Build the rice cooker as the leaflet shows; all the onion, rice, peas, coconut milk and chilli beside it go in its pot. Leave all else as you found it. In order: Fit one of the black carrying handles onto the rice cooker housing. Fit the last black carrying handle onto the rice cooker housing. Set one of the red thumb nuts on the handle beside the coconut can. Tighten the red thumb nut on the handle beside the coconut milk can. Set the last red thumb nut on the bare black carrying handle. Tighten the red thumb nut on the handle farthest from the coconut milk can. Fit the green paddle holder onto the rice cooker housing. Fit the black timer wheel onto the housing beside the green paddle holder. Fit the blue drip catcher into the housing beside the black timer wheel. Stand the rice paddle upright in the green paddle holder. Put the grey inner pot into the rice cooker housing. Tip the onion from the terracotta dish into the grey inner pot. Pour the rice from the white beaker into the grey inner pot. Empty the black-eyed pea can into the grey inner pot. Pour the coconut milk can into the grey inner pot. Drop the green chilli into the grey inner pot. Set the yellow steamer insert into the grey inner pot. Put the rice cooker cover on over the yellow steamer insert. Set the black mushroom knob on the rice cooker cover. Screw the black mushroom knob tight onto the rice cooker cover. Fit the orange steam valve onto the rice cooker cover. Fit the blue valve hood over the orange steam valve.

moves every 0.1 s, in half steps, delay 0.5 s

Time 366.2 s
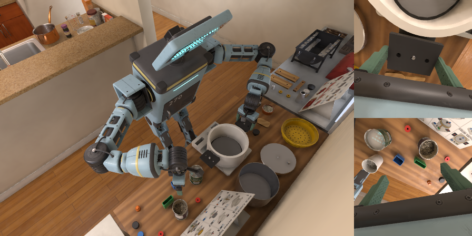C552 R484734332500600500493500400105e408685340 L581774435499600499432500573091e609694504

R498506493498500499460 L500502500500500500513
R491516486498502499460 L501500498
R481530476500504500460 L501490498
R472542464500506500467 L500476500
R466556452500508500500 L502458501
R461566445501510498500 L504440501500496500500
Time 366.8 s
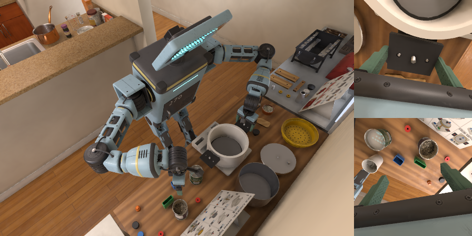C552 R484734332501600500493500400105e408685340 L581776435499600499432500573091e609695503

R459570441500510500500 L519426502500482500500
R457570440500510500500e482514507 L536422505500466500500
R459572444500510500500e488512506 L550420507500454500500e497464530
R459572444498510499500 L558420509502446501500e495464529
R461574445498508499500 L561422509503444500500
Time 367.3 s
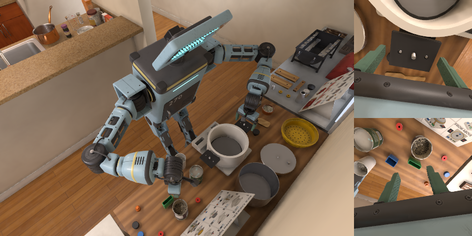C552 R478745323501600499488500401053e402690341 L581770435499600499432500573104e609692505

R461578445500508500500 L557428508503446500500
R463576447500508500500 L548438506501454498500
R464572448498508499500 L539450505500464500500
R467564455498508499500 L528466503500476500500
R473552462499506502500 L516480502500484500500
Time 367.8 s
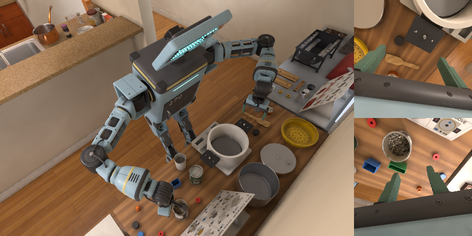C552 R467762309501600500480500402053e399693343 L591750436499600499412500548104e608685512

R482536474499504502500 L507492500
R489522484498504499500
R493510492498502499500
hold
hold
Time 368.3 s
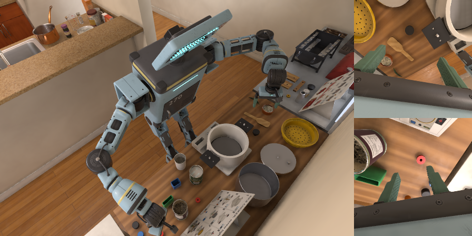C552 R457782295501600500473500404053e402700342 L603735438499600500401499510104e608681515

hold
hold
R500510500
R500526500
R502550501
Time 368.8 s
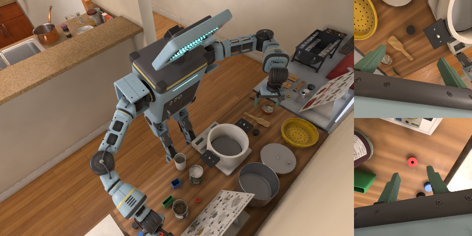C552 R454788291501600499470499404053e404703342 L604734438500600499400500507104e608680516

R502566501e526524495
R499568502
R500556500500500500500
R500542500
R500528500
R500514500
